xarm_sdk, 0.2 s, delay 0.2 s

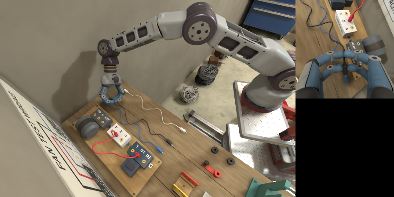R 1006 210 85, -10 61 -79, 70 60 38, 0, tips 18 -8 131, 18 6 131, -18 13 129, -18 -12 129. Base. Camera 711 554 655, 18 -57 -80, -97 -24 -5
arm.set_servo_cartesian([1006.3, 210.4, 85.4, 154.1, -29.1, 143.9])
arm.set_gripper_position(0)
arm.move_thumb(18.3, -8.3, 130.7)
arm.move_index(18.4, 5.6, 130.9)
arm.move_middle(-18.4, 12.9, 129.4)
arm.move_ring(-18.4, -12.5, 129.1)
base.move(0.0, 0.0, 0.0)

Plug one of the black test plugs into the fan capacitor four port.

arm.set_servo_cartesian([994.3, 237.6, 97.9, 148.3, -44.9, 138.9])
arm.set_gripper_position(4)
arm.move_thumb(18.3, -0.6, 125.9)
arm.move_index(18.4, -6.8, 123.0)
arm.move_middle(-18.4, 3.0, 124.6)
arm.move_ring(-18.4, -3.1, 124.4)
